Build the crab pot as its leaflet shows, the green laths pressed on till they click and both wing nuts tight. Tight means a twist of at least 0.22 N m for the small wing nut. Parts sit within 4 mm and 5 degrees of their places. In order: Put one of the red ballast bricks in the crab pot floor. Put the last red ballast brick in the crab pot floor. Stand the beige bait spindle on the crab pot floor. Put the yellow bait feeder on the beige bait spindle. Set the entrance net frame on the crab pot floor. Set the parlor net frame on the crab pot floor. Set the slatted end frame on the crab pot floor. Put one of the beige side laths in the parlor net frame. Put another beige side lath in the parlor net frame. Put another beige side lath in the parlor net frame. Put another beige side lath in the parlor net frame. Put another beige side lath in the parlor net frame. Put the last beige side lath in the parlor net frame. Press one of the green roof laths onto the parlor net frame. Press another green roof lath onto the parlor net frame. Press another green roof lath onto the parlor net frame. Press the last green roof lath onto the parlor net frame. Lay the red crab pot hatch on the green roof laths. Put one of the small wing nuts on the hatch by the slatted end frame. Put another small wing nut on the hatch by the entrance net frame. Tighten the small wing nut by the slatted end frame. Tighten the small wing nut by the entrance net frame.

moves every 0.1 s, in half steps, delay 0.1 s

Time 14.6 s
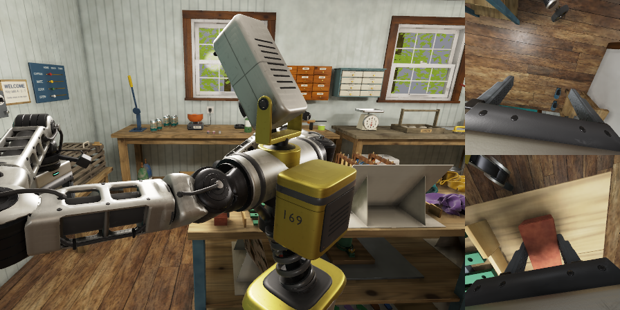C516 R493639495500600500400500494054e551546512 L400578383500600500498500400110e430542320

R506424508500510500500
R516400515500516500500
R524386521500520500500
R527380527500526500500e561442496
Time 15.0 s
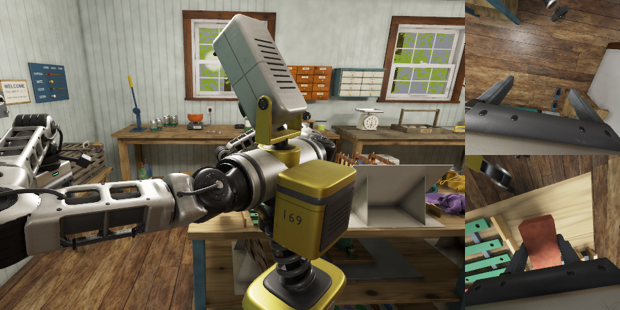C516 R495622497500600500400500503054e558538512 L400578383500600500498500400110e430542320

R530380530500528500500e558444490
R533382530500528500500e556454489
R531394528499528499500e550466489
R527412527499526499500e538472488
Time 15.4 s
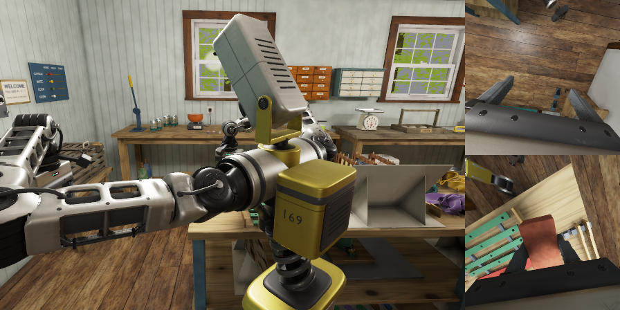C516 R502596503499600500403499523054e571527510 L400578383500600500498500400110e430542320

R521442522501520499500
R515470513501514499500
R507488507500508500500
hold
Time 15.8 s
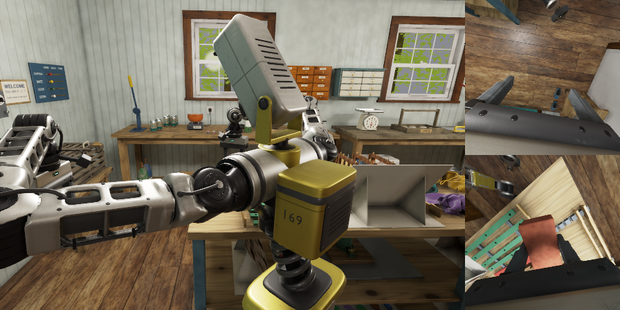C516 R506586507500600500407500537054e578523509 L400578383500600500498500400110e430542320

hold
hold
B500500502
B500500509
B500500519
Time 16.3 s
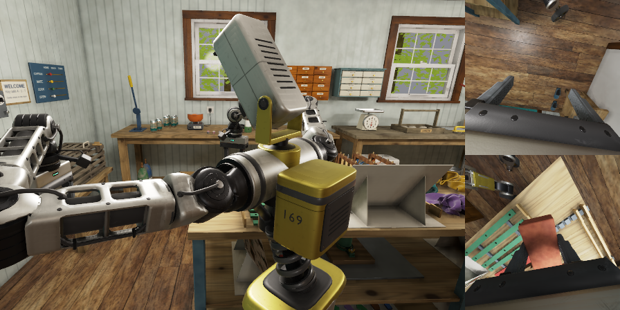C516 R506586507500600500407500536054e578523509 L400578382500600500498500400110e430542320

L500500497 B500500530
B500500539
R499496499 L500500497 B500500547
B500500555
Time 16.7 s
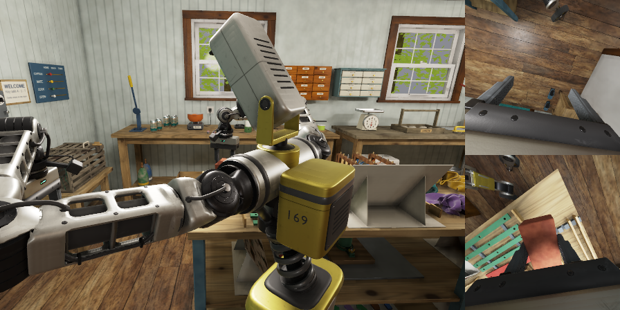C516 R494586503500600500404500527054e568523511 L401578368500600500508500400110e437542311

R499498499 L501500499500498500500 B500500562
R499498499 B500500568
B500500573
L500500497 B500500576
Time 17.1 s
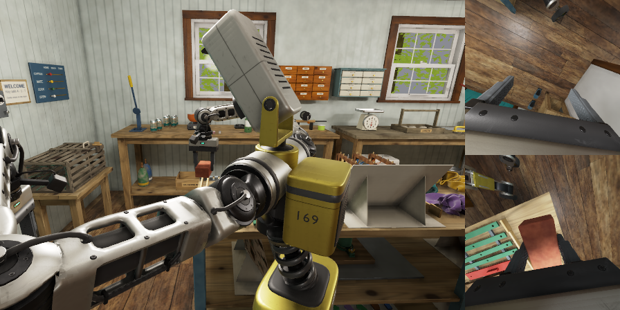C516 R473586492500600500400500507054e545523515 L409578342500600500528500404110e454543293

B500500578
B500500579
B500500578
B500500576
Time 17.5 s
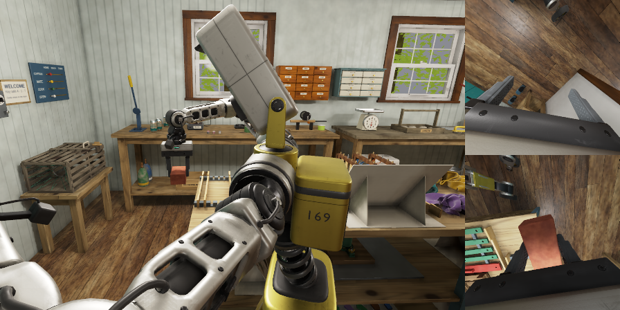C516 R449586471500600500402500480054e508523511 L428578308500600500553501415110e488543272

B500500573
B500500569
B500500564
L499500501 B500500557
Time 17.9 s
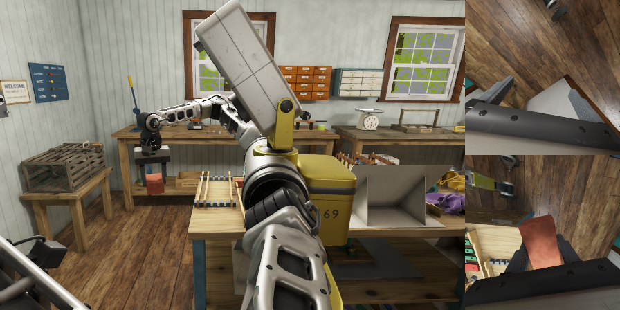C516 R434586449500600500408500460054e484523501 L448578286500600500570501429110e514543264

B500500549
B500500541
B500500532
R501498501 B500500522
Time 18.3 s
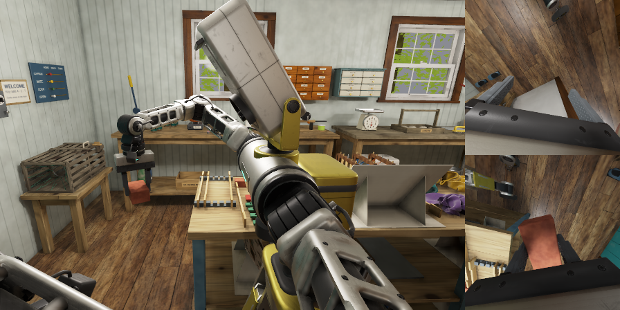C516 R428586436500600500414500449054e472523495 L461578276499600500578501438110e528543262

L499500501 B500500512
R500498503 L497500503499502499500 B502500504
B510500500
B522500499
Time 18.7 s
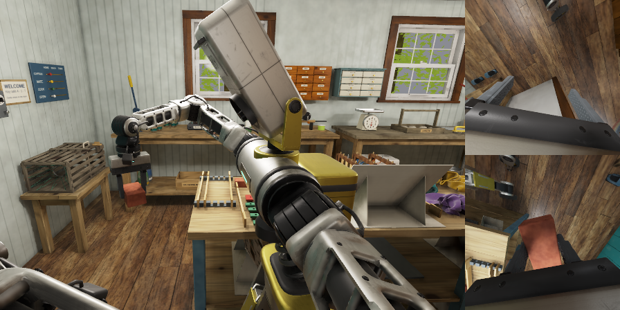C516 R426585433500600500416500446054e468523492 L464578274500600500580500439110e533542262

B535500500
B546500500
R499498499 B554500500
B559500500
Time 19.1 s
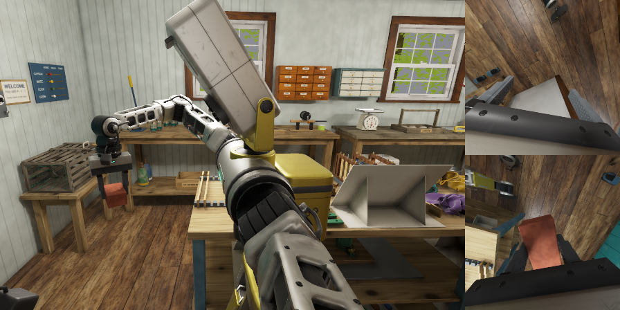C516 R410585431500600500416500446054e454523490 L448578272500600500579500439110e519542260

B562500500
B562500500
B560500500
B556500500
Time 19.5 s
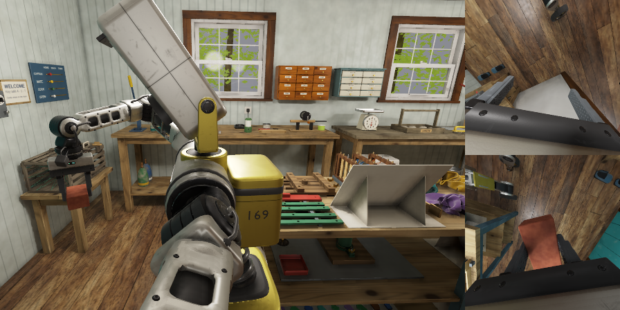C516 R382586427500600500416500446054e427523486 L420578268500600500579500439110e492542256

B550500499
B541500499
B530500500
B518500500
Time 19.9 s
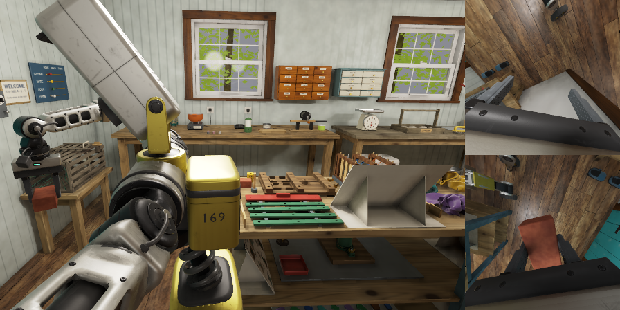C516 R362586425501600500415500447054e405523484 L399579265500600500579499439110e470542253

B507500500
B503500496
B505500490
B509500483
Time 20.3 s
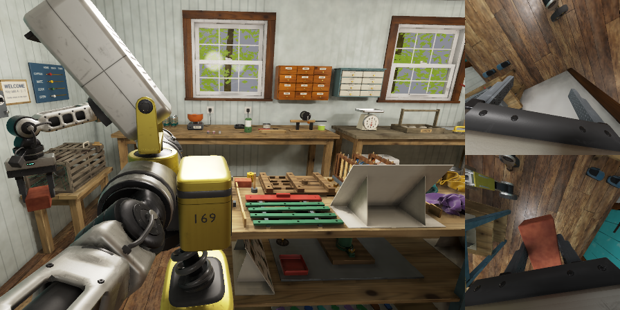C516 R359585426500600500415500448054e401523484 L394578266500600500578500438110e462542252

B514500477
R500498503 B518499470
B522499464
L499500501 B525499458
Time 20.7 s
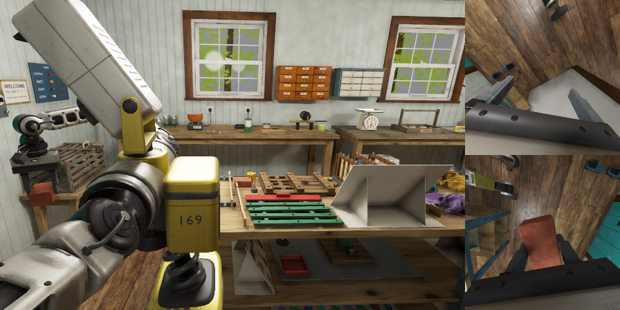C516 R356585433500600500411500454054e402523487 L380578271500600500574500432110e450542253

B528499452
L499500501 B531499447
B534498442
B536498437
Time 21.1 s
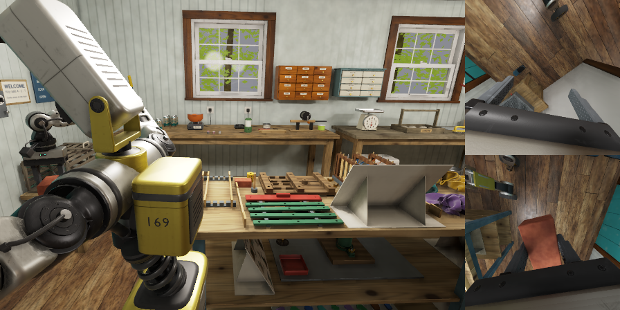C516 R352585450500600500405500468054e406523496 L350578286500600500563500422110e419542256

B539498433
R501498501 B541497429
B543497426
B544497423
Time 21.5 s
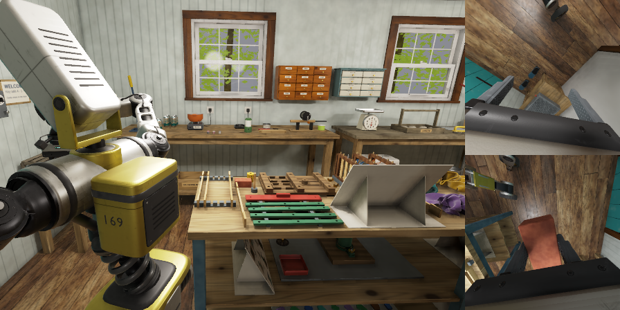C516 R351585473500600500401500489054e413523506 L315579313500600500545500411110e377542269

B546497421
L500500500 B547496419
B547496418
B548496417
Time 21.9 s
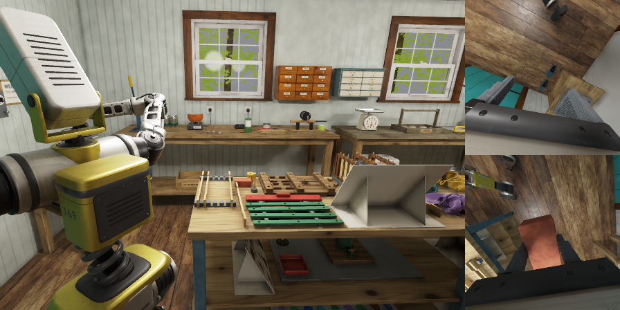C516 R357586499500600500401500514054e425523516 L282579353500600500522500402110e332542295

B548496417
B548496417
B547497418
B546497419
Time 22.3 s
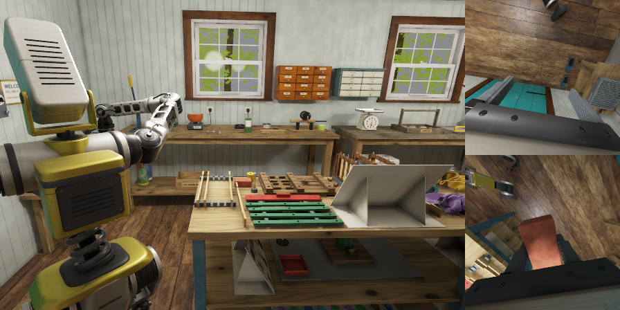C516 R369586525500600500408500538054e439523524 L259579403500600500496500400110e293542334

B545497422
B544497424
B542497427
B540497430
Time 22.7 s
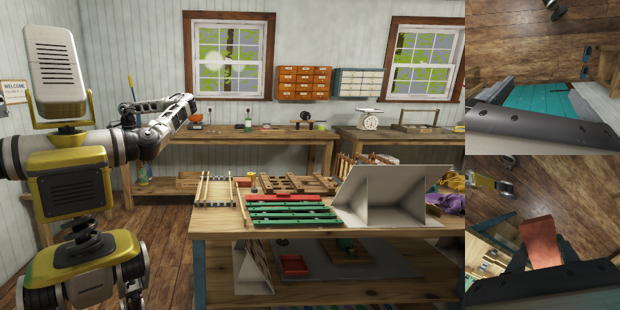C516 R386586545500600500419500559054e454523527 L250579452500600500472499404110e266542378

B538498435
B536498439
B533498444
B530499449
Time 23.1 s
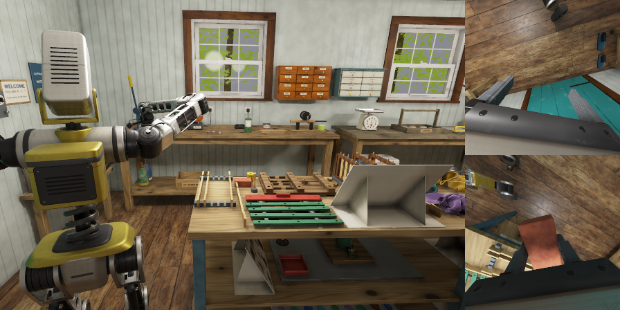C516 R403586558500600500433500574054e466523528 L252579494500600500454500411110e252542420

B526499454
R499496499 B523499459
L500498497 B519499466
B516500473
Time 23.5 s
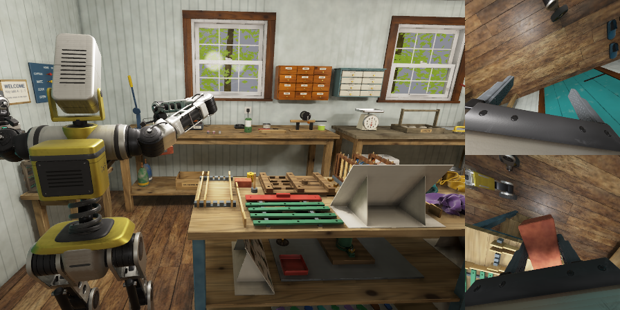C516 R416586565500600500443500582054e475523526 L258578522500600500442499418110e248542450

R499496499 L498500496 B512500479
B509500485
R497498500 B505500492
B503500497
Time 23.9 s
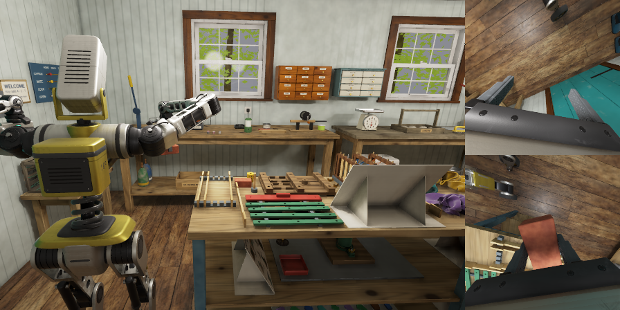C516 R422586568500600500448500586054e479523525 L261578534500600500437500422110e247542466

R499496499 B506500500
L499500499 B513500501
B521500500
B528500500
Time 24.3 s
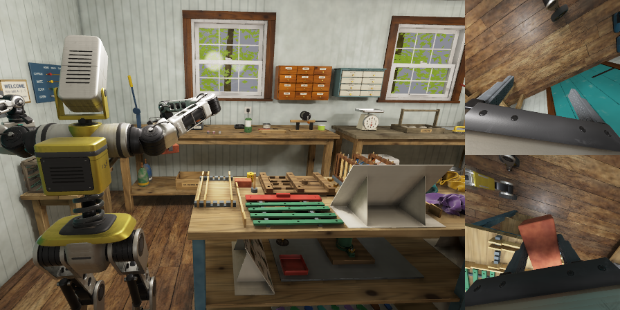C516 R421585571500600500448500586054e479523528 L261578537500600500437500422110e247542468

B535500500
B541500500
B546500500
B552500500
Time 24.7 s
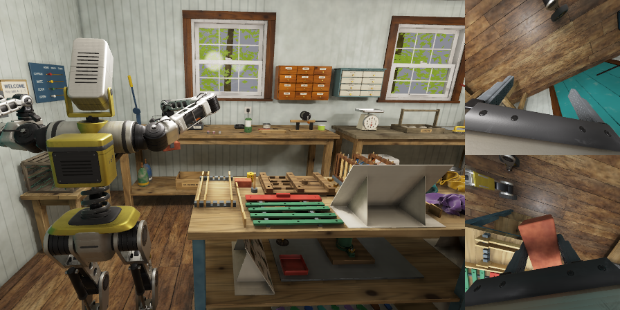C516 R419585588500600500448500586054e477523543 L259578554500600500437500422110e245542483

B557500500
B561500500
B564500500
B567500500
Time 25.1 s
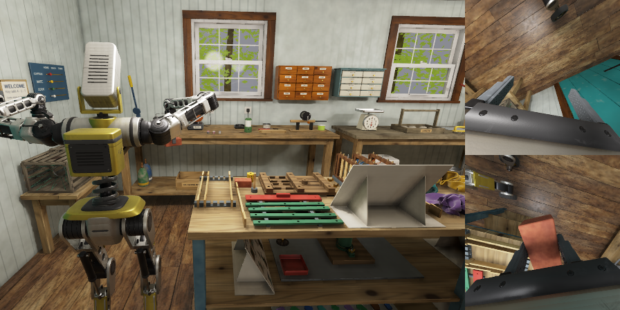C516 R416585613500600500448500586054e475523567 L256578579500600500437500422110e243542507

B569500500
B570500500
B570500501
B570500501
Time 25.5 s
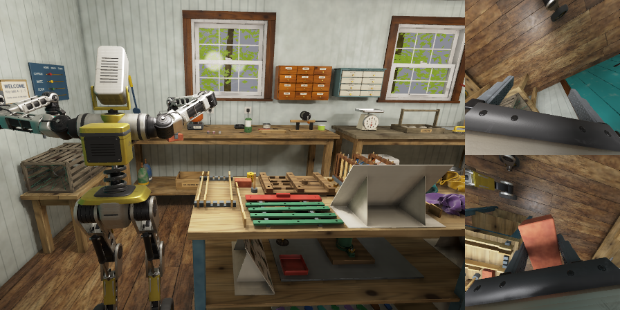C516 R413585644500600500448500586054e471523597 L253578610500600500437500422110e239542538

B569500500
B567500500
B565500500
B562500500
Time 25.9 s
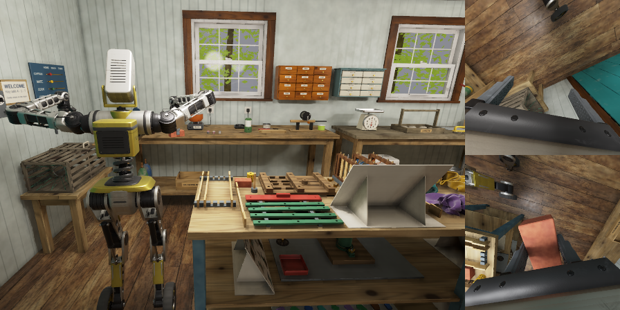C516 R409586674500600500448500586054e468523628 L249578640500600500438500422110e236542568

B558500500
B553500500
B547500500
B542500500
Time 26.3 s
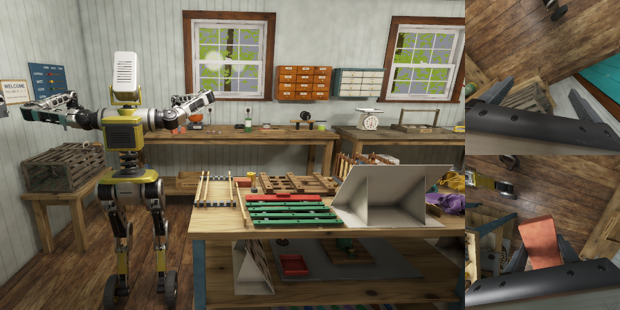C516 R407586699500600500448500586054e465523654 L246578665500600500438500422110e233542594

B536500500
B529500500
B522500500
B515500500
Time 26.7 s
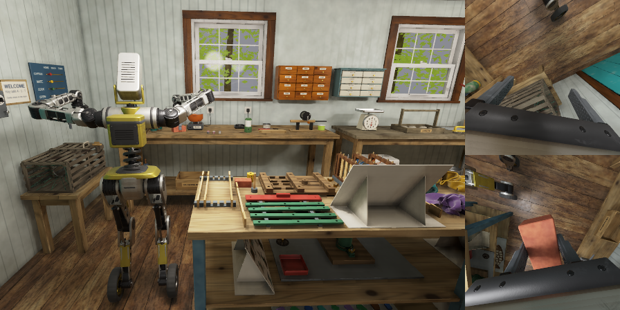C516 R405586714500600500448500586054e463523670 L245578680500600500438500422110e231542610

B508500500
B503500499
B504500495
B508500488
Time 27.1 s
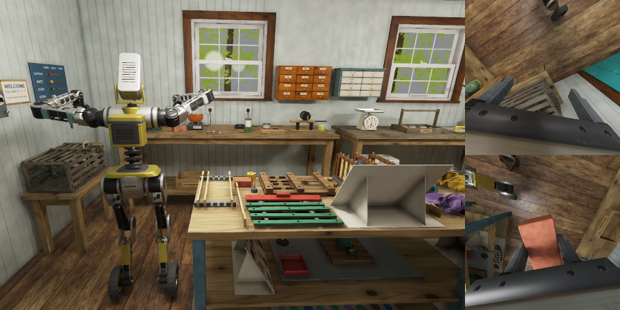C516 R405585717500600500448500586054e462523674 L244578683500600500437500422110e231542615

B513500481
B517500475
R501498499 L501500501 B522499469
B526499463
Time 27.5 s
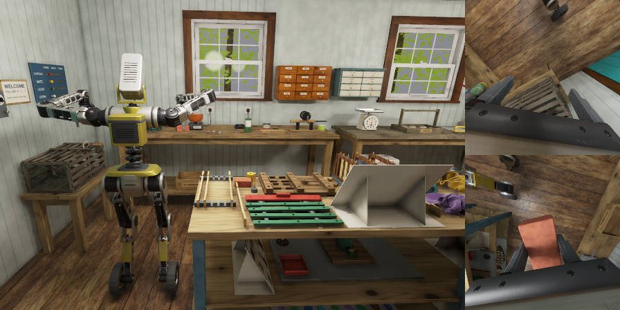C516 R413585720500600500455500589054e467523674 L250578699500600500431500427110e231542632

B529499457
B532499452
L500500500 B536498447
B539498442
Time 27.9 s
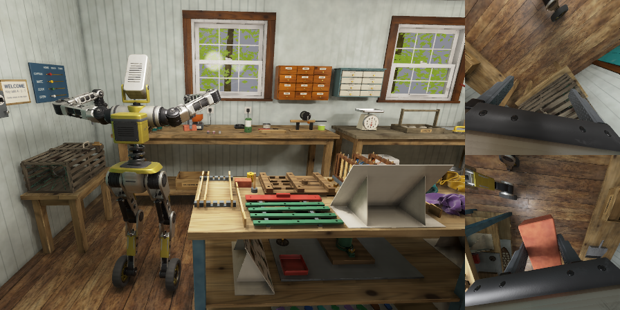C516 R426585725500600500467500594054e473523672 L262578724500600500423500436110e234542656

B542498437
R501498499 B544497433
B547497430
R503498500 L503498500 B549497426
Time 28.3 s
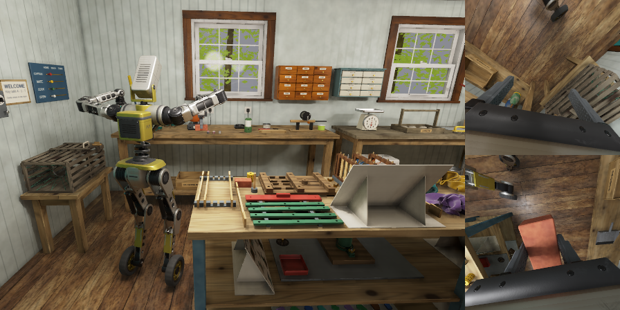C516 R448585729500600500486500599054e483523668 L287578761500600500412500453110e246542698

L501500501 B551496423
B553496421
B554496420
B555496418
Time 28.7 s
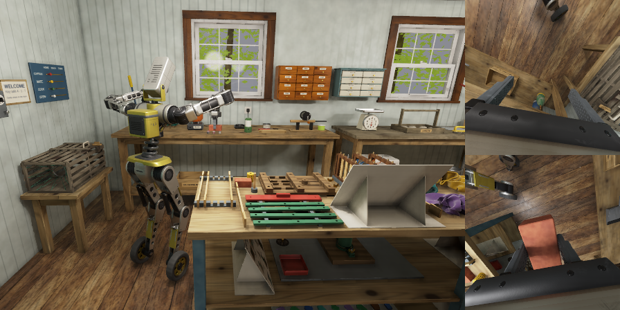C516 R476585728500600500510500600054e495523660 L327578797500600500403500475110e271542745

B556496417
L501498499 B556496416
B556495417
B555495417
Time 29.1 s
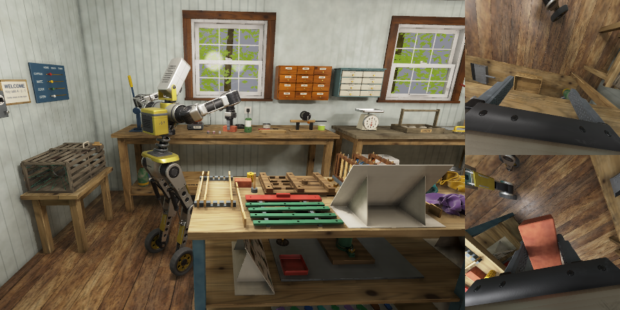C516 R503585719500600500535500594054e505523649 L377578824500600500400500501110e309542788

B554496418
B553496420
B552496422
B551497425
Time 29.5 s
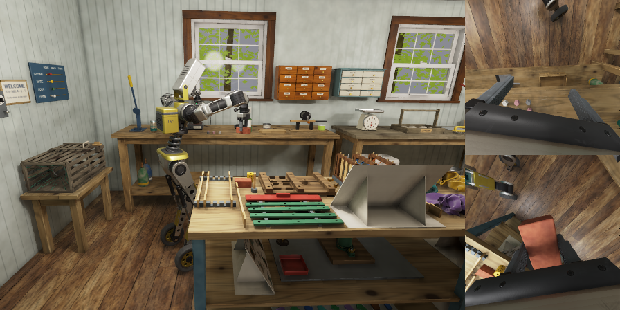C516 R528585704500600500557500582054e511523636 L432578837500600500403500525110e357541819

B549497428
B546497431
B543497434
B541498439
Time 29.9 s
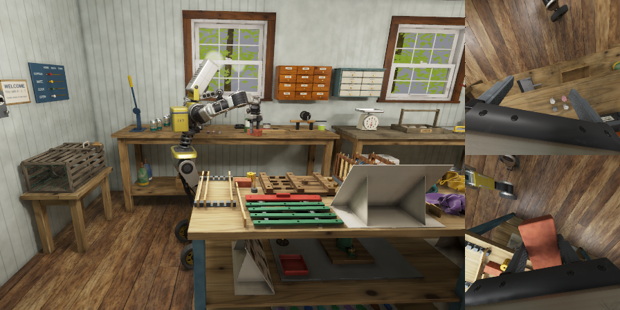C516 R545586687500600500574500568054e514523623 L481578837500600500411499546110e405541836

B538498444
B535498448
L497500500 B531499453
B527499459
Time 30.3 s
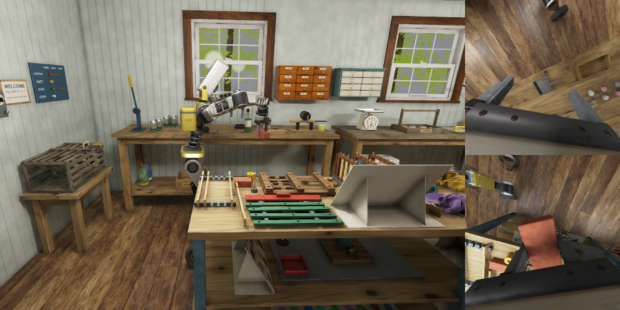C516 R556586670500600500584500554054e515523613 L518578830500600500420499560110e445541842

B523499465
R499496501 B519500471
L497498500 B515500477
B511500484
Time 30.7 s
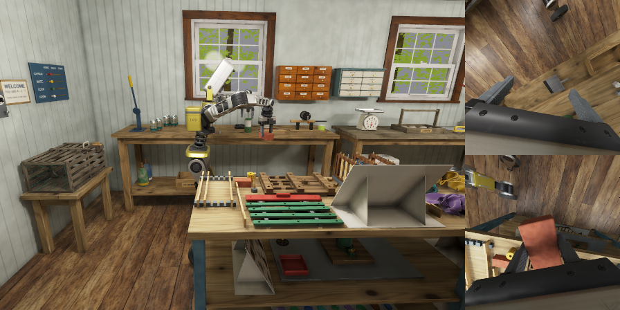C516 R561586659500600500590500544054e514523605 L541578822500600500427499569110e474542842

R500498503 L497500503 B507500490
B504500496
B504500499
B510500500
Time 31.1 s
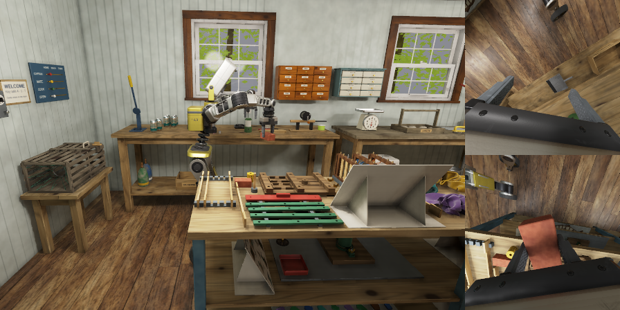C516 R563586658500600500590500543054e514523605 L545578821500600500429500570110e478542841

B518500500
B525500500
B532500499
B539500499
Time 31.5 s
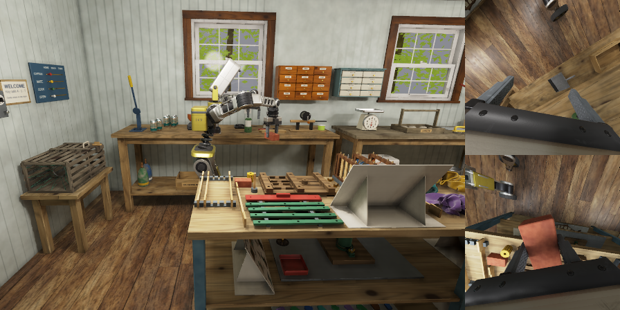C516 R571586658500600500590500543054e521523605 L553578821500600500429500570110e485542841

R500498500 B545500499
B550500499
L500500500 B554500499
B559500499
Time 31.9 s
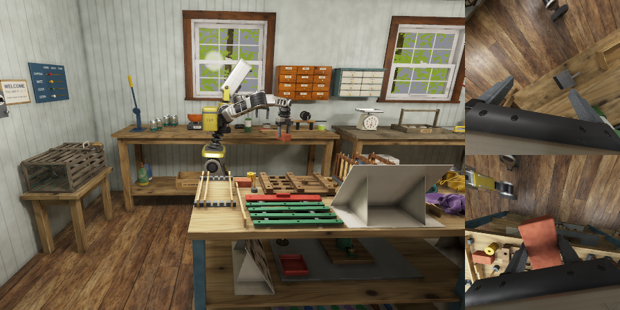C516 R591586658500600500591500542054e540523605 L574578821500600500429500570110e505542842

B563500499
B566500499
B568500499
B569500499
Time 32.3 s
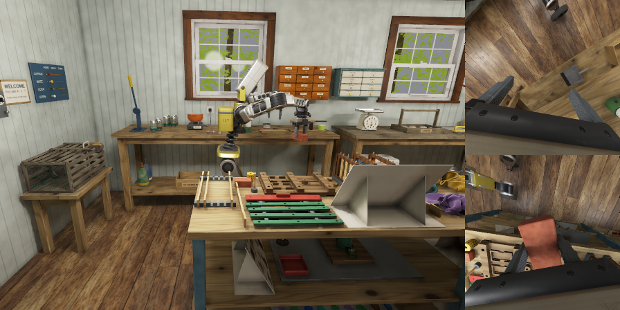C516 R620586658500600500591500542054e567523605 L603578821500600500429500571110e532542842

B570500499
B571500499
B570500499
B568500499
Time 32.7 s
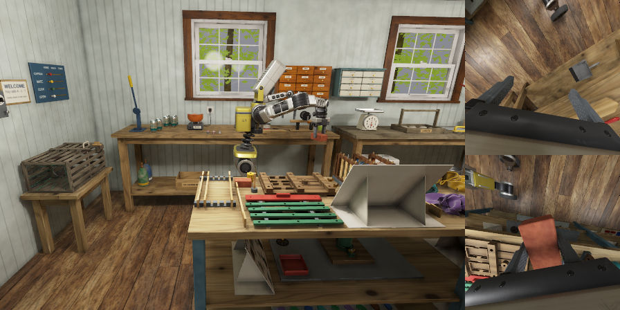C516 R651586657500600500591500542054e598523605 L634578821500600500429500571110e564542842

B566500499
B564500499
B560500499
B555500499
